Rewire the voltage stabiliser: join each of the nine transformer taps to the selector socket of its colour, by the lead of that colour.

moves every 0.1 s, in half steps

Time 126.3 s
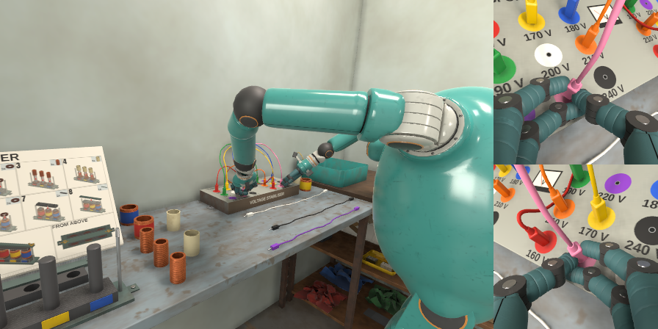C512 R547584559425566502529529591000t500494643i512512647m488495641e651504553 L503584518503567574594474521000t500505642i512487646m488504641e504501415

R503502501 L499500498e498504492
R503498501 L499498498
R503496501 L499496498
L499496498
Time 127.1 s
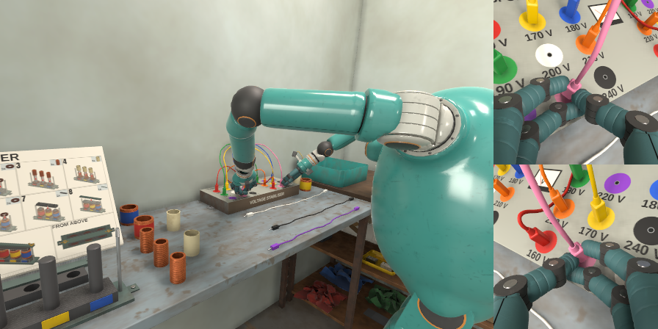C512 R547583559427568502529529591000t500494643i512513648m488495641e652502553 L503584518503569572594474521000t500505642i512486647m488504641e504501414

R502510499 L501510497
R502520499t500523486i500473487m500489493 L501518497t500479487i500525488m500512493e499522498
R502518499t500508496i500490497m500496498 Lt500493497i500509497m500504498e498520496
R502512499t500499500i500501500m500501500 L501512497t500501500i500499500m500499500
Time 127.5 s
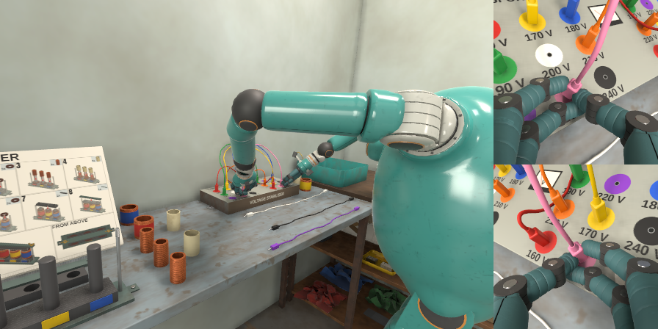C512 R547584559426567502529529591000t500493643i512513648m488496642e652503552 L503584518502568573594474521000t500506642i512486647m488503642e504503413

R502508499t500498500i500502500m500502500 L499508498t500502500i500498500m500498500
R502504499t500498500i500504500m500503500 L500502500t500502500i500497500m500498500
R500498500t500497500i500504500m500504500 L500498500t500503500i500496500m500497500
R502492499t500494501i500504499m500514503 L501494497t500505501i500497499m500487502
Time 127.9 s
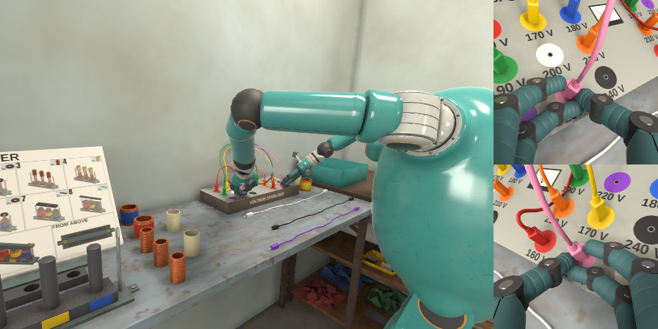C512 R547583559426568502529529591001t500490644i512517648m488499642e652503553 L503584518503568573594474521001t500509643i512482647m488501642e503502413

R511484499t500493501i500501499m500516504 L502484490t500506502i500500499m500485503
R520474499501500497500i500499499m500514504 L501474481t500506503m500486504
R525458496503496489500t500496501m500508502 L504458473490502503500t500505502i500502500
R529448491508492480500m500505502e520450499 L507450467481506508500m500495502
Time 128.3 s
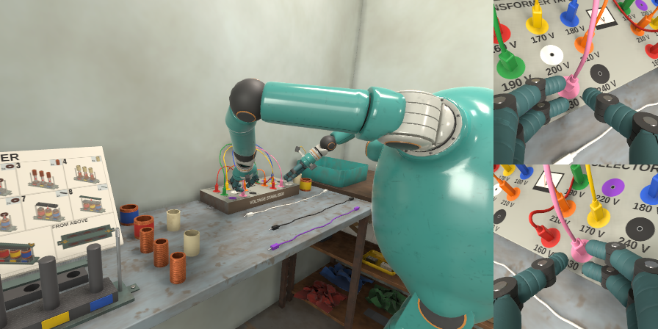C512 R551576559430571502529526592015t500483645i512518647m488514646e655497553 L503576514502572570595476521015t500516645i512483647m488486646e503497409

R530450489511490474500i500499499m500503501e516452496 L509452466474510511500
R533462485511488469500e503456494 L512462467469512514500t500501500
R531464486513486468500e495452491 L513466468469512514500
R532470483513486468500 L515472465469510514500
